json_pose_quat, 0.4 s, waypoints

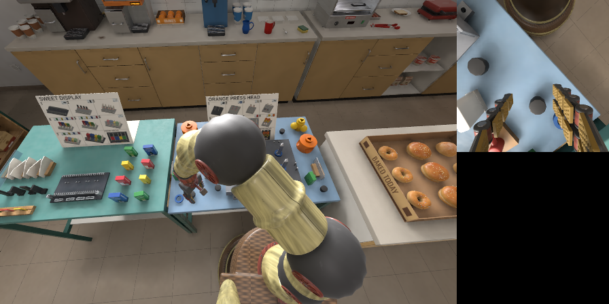R 330 377 76, 0 -1 -100, -83 55 -1, 66. Base. Camera 45 201 933, 54 3 -84, 6 -100 0
{"arm": {"position": [0.330, 0.377, 0.076], "rotation": [0.001, -0.472, 0.881, -0.003], "gripper": 0.066}, "base": [0.000, 0.000, 0.000]}

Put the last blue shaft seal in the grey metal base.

{"arm": {"position": [0.319, 0.474, 0.053], "rotation": [0.002, -0.600, 0.800, 0.001]}}
